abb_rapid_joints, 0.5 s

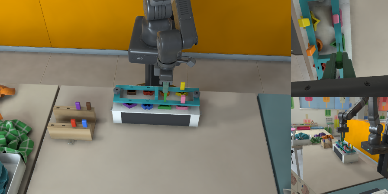R joints -18 30 96 0 53 105, 494 74 187, 0 0 -100, 100 4 0, 11. Torso joints 488. Base. Camera 1396 104 1125, -67 -8 -74, -11 99 0
MoveAbsJ [-18.1,30.4,96.0,0.1,53.4,105.5], vmax, fine, tool0;
g_MoveTo 11.0;
Set_torso [488.3];
Set_base [0.0,0.0,0.0];

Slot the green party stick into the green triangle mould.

MoveAbsJ [-18.2,35.9,98.5,0.1,45.4,105.6], vmax, fine, tool0;
g_MoveTo 8.0;
Set_base [-0.2,0.1,0.0];
